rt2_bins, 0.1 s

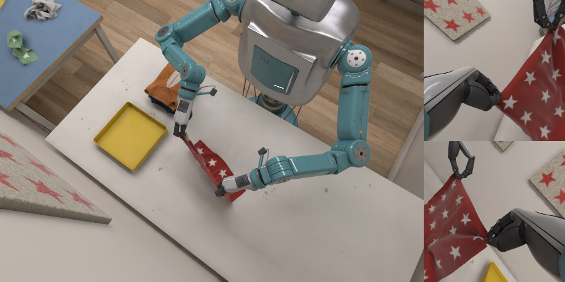R 564 -122 247, 37 5 -93, 88 30 36, 0, tips 15 43 123, 22 54 125, 5 53 124. L 645 133 247, 32 -20 -93, -73 57 -37, 0, tips 16 -46 121, 20 -54 125, 4 -54 124. Base. Camera 777 235 1196, -25 -24 -94, -61 79 -5

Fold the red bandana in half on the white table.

0 135 126 120 128 128 128 255 128 128 128 128 128 128 128 128 128 135 125 120 128 128 128 254 128 128 128 128 128 128 128 128 128 128 128 128
